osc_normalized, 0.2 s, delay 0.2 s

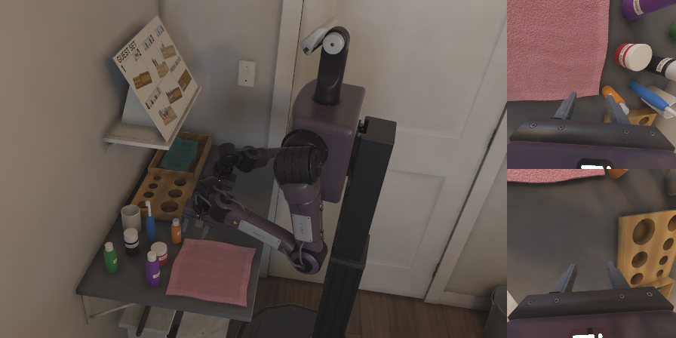R 405 -64 87, 26 -7 -96, 96 14 25, 56. L 395 135 86, 26 -7 -96, 96 15 24, 56. Base. Camera -63 1205 1160, 20 -79 -57, -95 -30 7

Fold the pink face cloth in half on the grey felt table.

[-0.001, 0.003, 0.001, 0.000, 0.000, 0.000, -0.02, -0.001, 0.003, 0.000, 0.000, 0.000, 0.000, -0.01, -0.072, 0.279, 0.051]
